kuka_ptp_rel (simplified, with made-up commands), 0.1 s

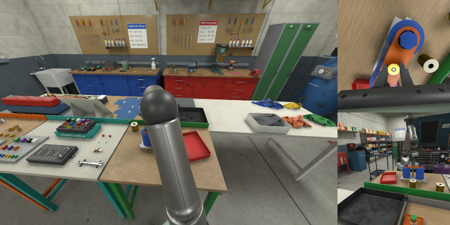R joints 1 25 -21 94 10 62 73, 543 -147 181, 0 0 -100, 99 -13 0, 25. Torso joints 512. Base. Camera 7 102 694, 70 -46 -55, -54 -84 0

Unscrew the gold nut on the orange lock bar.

PTP_REL {A1 1.87, A2 -0.22, A3 2.51, A4 -0.02, A5 -1.25, A6 -0.07, A7 -11.81}
GRIP(1.1)
